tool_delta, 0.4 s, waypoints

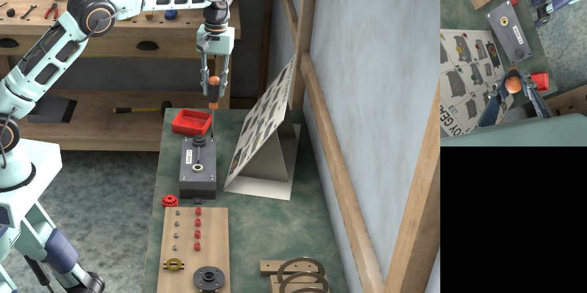R 3 807 1501, -1 100 0, -98 -1 19, 32. Base. Camera 1051, 1 56 83, 100 -3 0

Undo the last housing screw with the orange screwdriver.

R500499504500500501468 B500500500
